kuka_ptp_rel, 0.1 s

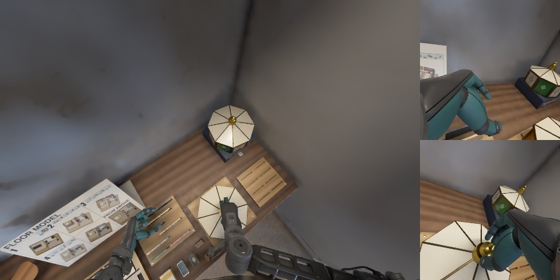R joints -20 33 -65 124 136 76 -101, 189 -65 955, 5 0 -100, 100 -5 5, 34, tips 15 23 125, 24 71 126, 6 72 126, -10 40 66. L joints -37 73 -48 124 98 42 1, 199 216 988, 27 -69 -67, -93 -36 0, 32, tips 15 -14 124, 15 -79 126, 6 -44 74, -10 -40 66. Torso joints 680. Base. Head -7 69. Camera 215 -7 1738, 36 -4 -93, -12 -99 0

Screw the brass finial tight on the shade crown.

R: PTP_REL {A1 4.45, A2 4.97, A3 -2.08, A4 1.20, A5 6.50, A6 -7.79, A7 -7.70}
R: GRIP(23.6)
R: SET_thumb({thumb_x -0.2, thumb_y -5.5, thumb_z -1.1})
R: SET_index({index_x -0.9, index_y 5.8, index_z -0.3})
R: SET_middle({middle_x 0.6, middle_y 6.0, middle_z -0.2})
L: PTP_REL {A1 0.05, A2 -0.04, A3 0.02, A4 0.00, A5 0.05, A6 -0.05, A7 -0.05}
